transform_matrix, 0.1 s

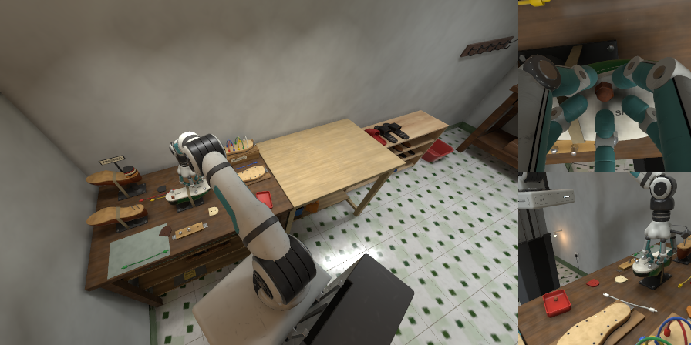R 749 -55 135, 0 0 -100, -98 -18 0, 32, tips 0 -24 146, 23 -7 146, 14 20 146, -14 19 147, -22 -8 146. Base. Camera 2 134 978, 49 -45 -75, -68 -74 0
matrix: 0.178 -0.984 0.001 0.749 -0.984 -0.178 0.002 -0.055 -0.002 -0.001 -1.000 0.135; gripper: 0.032; thumb: 0.000 -0.024 0.146; index: 0.023 -0.007 0.146; middle: 0.014 0.020 0.146; ring: -0.014 0.019 0.147; little: -0.022 -0.008 0.146
base: 0.000 0.000 0.000

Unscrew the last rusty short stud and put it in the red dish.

matrix: 0.150 -0.989 0.000 0.749 -0.989 -0.150 0.001 -0.055 -0.001 0.000 -1.000 0.135; thumb: 0.000 -0.023 0.147; middle: 0.014 0.019 0.146; ring: -0.014 0.020 0.147; little: -0.023 -0.008 0.146
